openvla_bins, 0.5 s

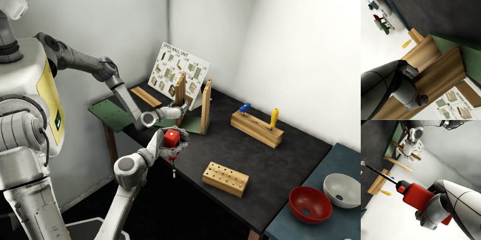R 19 73 983, 98 -8 17, -17 -73 66, 0, tips 17 39 130, 25 56 131, 6 49 130, -11 56 129. L -4 -87 1472, 26 -62 74, -96 -20 18, 27, tips 15 -28 134, 26 -72 135, 7 -71 135, -12 -71 131. Base. Camera 1736, 0 -79 -61

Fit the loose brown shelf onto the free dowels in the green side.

128 128 128 128 128 128 0 128 128 128 128 128 128 128 128 128 128 128 128 128 118 123 125 128 128 70 128 127 128 127 128 128 127 128 128 128 128 128 128 128 128
